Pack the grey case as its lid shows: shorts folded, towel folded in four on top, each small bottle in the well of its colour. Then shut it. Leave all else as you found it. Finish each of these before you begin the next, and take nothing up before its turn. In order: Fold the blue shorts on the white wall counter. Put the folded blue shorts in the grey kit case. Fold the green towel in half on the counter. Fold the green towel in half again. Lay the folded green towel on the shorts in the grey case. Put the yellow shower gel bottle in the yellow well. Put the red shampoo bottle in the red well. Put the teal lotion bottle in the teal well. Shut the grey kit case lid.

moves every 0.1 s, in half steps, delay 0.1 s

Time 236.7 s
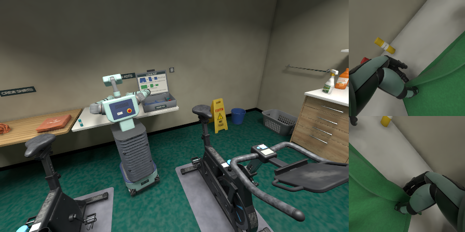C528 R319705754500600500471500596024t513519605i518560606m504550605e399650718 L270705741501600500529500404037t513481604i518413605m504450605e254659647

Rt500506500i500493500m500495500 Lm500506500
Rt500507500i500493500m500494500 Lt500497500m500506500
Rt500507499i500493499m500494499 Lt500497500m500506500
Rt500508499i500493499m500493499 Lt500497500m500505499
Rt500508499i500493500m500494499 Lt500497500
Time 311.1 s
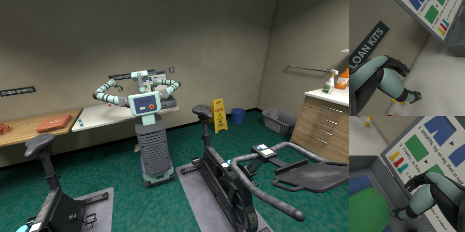C528 R413660754494599510447488584056t512505604i518573605m503574605e502631717 L306643732503599517484517403050t513492604i518429605m503430605e276622635

R502496498 L498496500
hold
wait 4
L502496498
hold
hold
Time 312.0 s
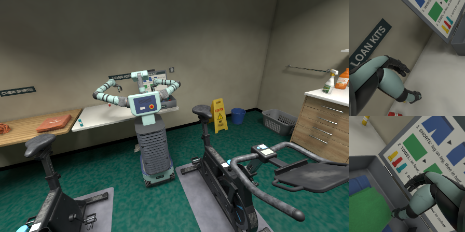C528 R413660754494599510448488585056t512505604i518573605m503574605e502630717 L305643733502599517485517403050t513492604i518429605m503430605e276622636

hold
B500505505
B501517517
B502531530
B503543542
B503552551
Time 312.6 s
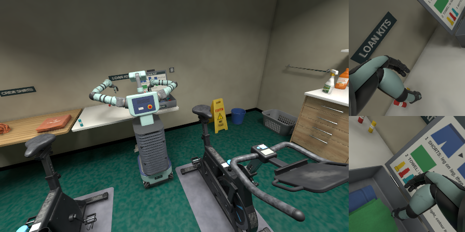C528 R396660752492599510443488581056t512505604i518573605m503574605e489630719 L289642724501599517491517402050t513492604i518429605m503430605e267622627

B502556554
B502555554
B502550550
B502541541
B502529528
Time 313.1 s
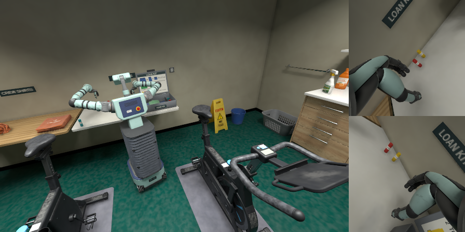C528 R339660737492599509428488568056t512505604i518573605m503574605e439630724 L240643688498599517511517402050t513492604i518429605m503430605e240622589

B501515514
B502508509
B507515517
B514527531
B519538543
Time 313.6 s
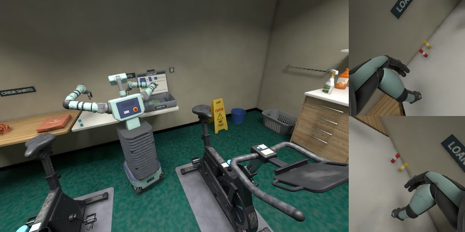C528 R322660732489599507423487563056t512505604i518573605m503574605e419630724 L228641676495599516518517403050t513492604i518429605m503430605e231622575

B522547552
B523551556
L508494495502500501500 B523550556
B521546551
B517538542
